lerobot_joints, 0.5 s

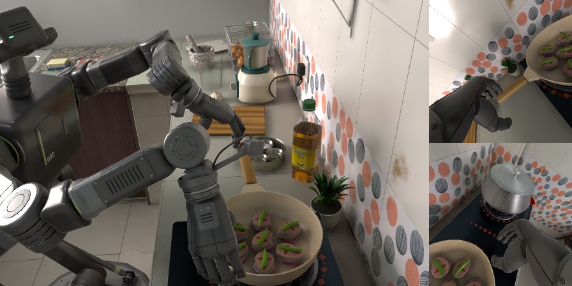R joints 106 36 -72 56 -124 102 -88, 661 -369 1066, 18 26 -95, 26 -94 -21, 36, tips 15 21 124, 21 72 125, 4 72 125, -13 73 122, -28 74 110. L joints 117 5 -89 74 71 -99 79, 564 -15 1069, -2 10 -99, -96 -27 0, 59, tips 15 -10 125, 21 -84 126, 4 -84 125, -13 -85 122, -27 -86 109. Torso joints 224. Base. Camera 763 -859 1631, -21 81 -54, 98 20 -7
{"right_j1.pos": 105.6, "right_j2.pos": 35.8, "right_j3.pos": -72.0, "right_j4.pos": 56.2, "right_j5.pos": -124.0, "right_j6.pos": 102.0, "right_j7.pos": -87.8, "right_grip.pos": 38, "right_thumb_x.pos": 14.6, "right_thumb_y.pos": 21.0, "right_thumb_z.pos": 124.1, "right_index_x.pos": 21.1, "right_index_y.pos": 72.2, "right_index_z.pos": 125.3, "right_middle_x.pos": 3.7, "right_middle_y.pos": 72.4, "right_middle_z.pos": 124.9, "right_ring_x.pos": -12.7, "right_ring_y.pos": 72.9, "right_ring_z.pos": 121.6, "right_little_x.pos": -27.7, "right_little_y.pos": 74.5, "right_little_z.pos": 109.6, "left_j1.pos": 116.8, "left_j2.pos": 4.7, "left_j3.pos": -88.6, "left_j4.pos": 74.4, "left_j5.pos": 70.9, "left_j6.pos": -99.4, "left_j7.pos": 78.8, "left_grip.pos": 62, "left_thumb_x.pos": 14.8, "left_thumb_y.pos": -9.8, "left_thumb_z.pos": 124.6, "left_index_x.pos": 21.4, "left_index_y.pos": -83.9, "left_index_z.pos": 125.7, "left_middle_x.pos": 4.2, "left_middle_y.pos": -84.0, "left_middle_z.pos": 125.5, "left_ring_x.pos": -12.9, "left_ring_y.pos": -84.6, "left_ring_z.pos": 121.8, "left_little_x.pos": -27.2, "left_little_y.pos": -86.2, "left_little_z.pos": 108.9, "t1.pos": 224.4, "forward.pos": 0.0, "left.pos": 0.0, "turn_left.pos": 0.0}

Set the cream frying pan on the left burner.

{"right_j1.pos": 106.3, "right_j2.pos": 46.6, "right_j3.pos": -69.8, "right_j4.pos": 70.8, "right_j5.pos": -120.9, "right_j6.pos": 108.2, "right_j7.pos": -86.3, "right_grip.pos": 38, "right_thumb_x.pos": 14.7, "right_thumb_y.pos": 21.2, "right_thumb_z.pos": 124.1, "right_index_x.pos": 21.0, "right_index_y.pos": 72.0, "right_index_z.pos": 125.2, "right_middle_x.pos": 3.7, "right_middle_y.pos": 72.3, "right_middle_z.pos": 124.9, "right_ring_x.pos": -12.5, "right_ring_y.pos": 73.4, "right_ring_z.pos": 121.0, "right_little_x.pos": -27.6, "right_little_y.pos": 74.7, "right_little_z.pos": 109.6, "left_j1.pos": 124.9, "left_j2.pos": 8.4, "left_j3.pos": -91.6, "left_j4.pos": 87.8, "left_j5.pos": 81.4, "left_j6.pos": -101.1, "left_j7.pos": 88.5, "left_grip.pos": 62, "left_thumb_x.pos": 15.3, "left_thumb_y.pos": -9.2, "left_thumb_z.pos": 124.6, "left_index_x.pos": 21.3, "left_index_y.pos": -84.3, "left_index_z.pos": 125.7, "left_middle_x.pos": 4.2, "left_middle_y.pos": -84.3, "left_middle_z.pos": 125.5, "left_ring_x.pos": -12.8, "left_ring_y.pos": -84.2, "left_ring_z.pos": 121.8, "left_little_x.pos": -26.9, "left_little_y.pos": -86.9, "left_little_z.pos": 108.7, "t1.pos": 223.7, "forward.pos": 0.0, "left.pos": 0.1, "turn_left.pos": 0.0}
